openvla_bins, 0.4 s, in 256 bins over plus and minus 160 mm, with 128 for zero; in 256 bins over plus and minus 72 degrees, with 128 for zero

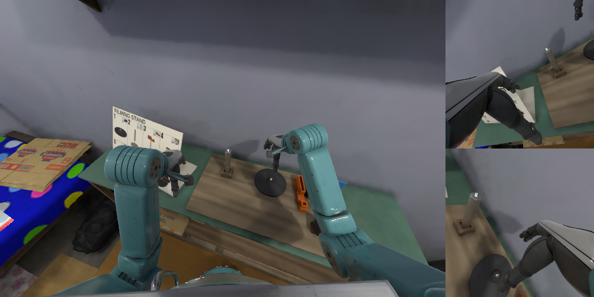R 191 35 589, 0 69 73, -7 -72 69, 96, tips 15 -11 123, 21 104 125, 4 105 125. L -140 89 475, 0 69 72, 3 72 -69, 96, tips 15 12 123, 21 -106 124, 4 -106 125. Base. Camera 641, 0 -69 -73

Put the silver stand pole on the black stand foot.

122 125 127 128 125 124 169 128 141 128 128 115 128 128 116 128 127 128 128 128 128 128 255 128 128 128 128 128 128 128 128 128 128 128 128
